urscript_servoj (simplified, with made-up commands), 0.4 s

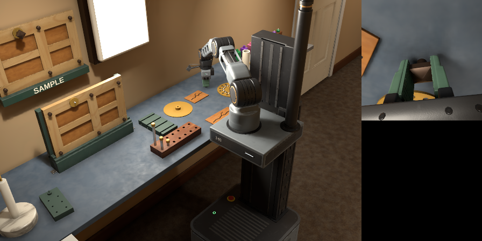R joints 121 67 57 0 55 -77, -249 -514 845, 0 0 -100, -70 -72 0, 27. Torso joints 542. Base. Camera 1268 874 1964, -57 -61 -56, -71 70 -5
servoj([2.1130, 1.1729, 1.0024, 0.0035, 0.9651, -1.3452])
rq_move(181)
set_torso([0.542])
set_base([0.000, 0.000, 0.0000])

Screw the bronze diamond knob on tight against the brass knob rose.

servoj([2.1038, 1.0817, 1.0881, -0.0016, 0.9624, -1.3507])
rq_move(255)
